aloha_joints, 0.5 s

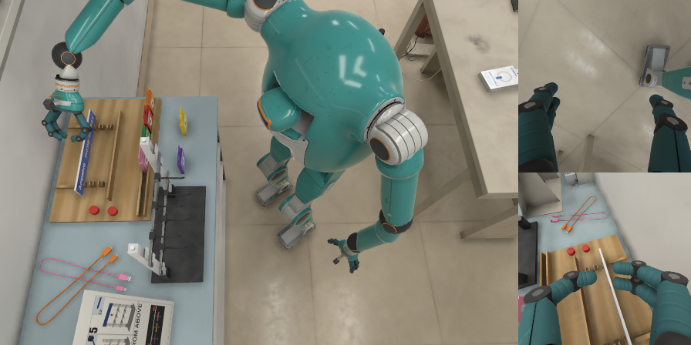R joints 87 75 -96 73 143 -33 38, 643 -339 963, 54 46 -70, 65 -76 0, 19, tips 0 -19 129, 12 18 130, -12 18 130. L joints 4 30 -70 40 -153 11 -42, 31 365 351, 0 0 -100, 2 -100 0, 126, tips 0 75 145, 12 -74 147, -12 -74 147. Torso joints 481. Base. Camera 522 379 1916, -25 -31 -92, -81 59 3
[0.068, 0.521, -1.217, 0.694, -2.669, 0.195, -0.727, 1.00, 0.000, 0.075, 0.145, 0.012, -0.074, 0.147, -0.012, -0.074, 0.147, 1.522, 1.304, -1.668, 1.279, 2.492, -0.573, 0.665, 0.15, 0.000, -0.019, 0.129, 0.012, 0.018, 0.130, -0.012, 0.018, 0.130, 0.481, 0.000, 0.000, 0.000]

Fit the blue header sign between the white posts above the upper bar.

[0.066, 0.522, -1.211, 0.697, -2.676, 0.196, -0.726, 1.00, 0.000, 0.075, 0.145, 0.012, -0.074, 0.147, -0.012, -0.074, 0.147, 1.521, 1.307, -1.667, 1.283, 2.492, -0.572, 0.664, 0.16, 0.000, -0.019, 0.129, 0.012, 0.018, 0.130, -0.012, 0.018, 0.130, 0.481, -0.055, -0.081, 0.114]
